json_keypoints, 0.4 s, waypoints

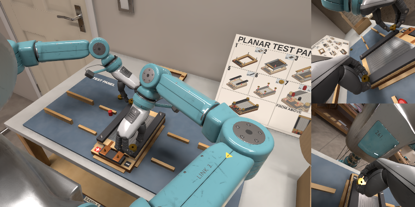R 387 -67 79, 0 0 -100, -94 34 0, 17, tips 16 32 124, 24 63 125, 6 64 124. L 570 58 70, 1 0 -100, -19 98 0, 19, tips 15 -30 124, 23 -65 125, 6 -63 124. Base. Camera 64 -313 614, 66 35 -67, 47 -88 0
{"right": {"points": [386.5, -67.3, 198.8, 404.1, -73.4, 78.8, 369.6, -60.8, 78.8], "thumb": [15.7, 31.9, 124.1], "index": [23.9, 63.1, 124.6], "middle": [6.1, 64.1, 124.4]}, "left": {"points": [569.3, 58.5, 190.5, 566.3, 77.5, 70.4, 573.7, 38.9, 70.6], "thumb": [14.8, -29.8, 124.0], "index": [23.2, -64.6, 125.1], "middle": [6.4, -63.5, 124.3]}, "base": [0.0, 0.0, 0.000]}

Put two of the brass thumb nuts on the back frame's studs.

{"right": {"points": [383.3, -67.9, 191.7, 394.0, -71.5, 71.7, 373.3, -63.9, 71.7], "thumb": [16.3, 47.1, 119.5], "index": [22.6, 55.9, 122.4], "middle": [6.2, 56.3, 121.1]}, "left": {"points": [565.8, 56.9, 204.9, 549.1, 74.1, 85.0, 581.9, 40.3, 84.9], "thumb": [15.8, -25.4, 124.0], "index": [23.9, -68.5, 125.1], "middle": [6.5, -68.0, 124.2]}, "base": [-0.1, 0.0, 0.000]}
